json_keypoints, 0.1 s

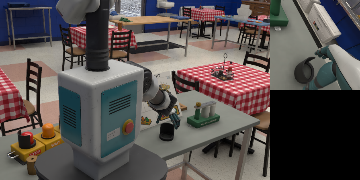R 204 -712 84, 0 1 -100, -94 -35 0, 96, tips 15 -9 124, 21 101 126, 4 103 125, -12 104 122, -28 103 103. Base. Camera -606 530 854, 60 -71 -37, -75 -66 4
{"arm": {"points": [203.3, -712.5, 204.3, 257.9, -691.2, 84.6, 149.3, -731.8, 84.0], "thumb": [14.8, -9.4, 123.8], "index": [21.1, 101.4, 125.7], "middle": [4.0, 102.9, 125.3], "ring": [-12.1, 103.6, 121.8], "little": [-28.2, 102.6, 103.2]}, "base": [0.0, 0.0, 0.000]}

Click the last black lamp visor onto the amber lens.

{"arm": {"points": [204.4, -711.6, 186.2, 258.7, -692.1, 66.1, 149.8, -731.9, 66.3], "thumb": [14.7, -9.5, 124.2], "index": [21.2, 103.5, 125.4], "middle": [3.7, 103.6, 125.3], "ring": [-12.2, 103.8, 121.9], "little": [-28.2, 102.5, 103.3]}}
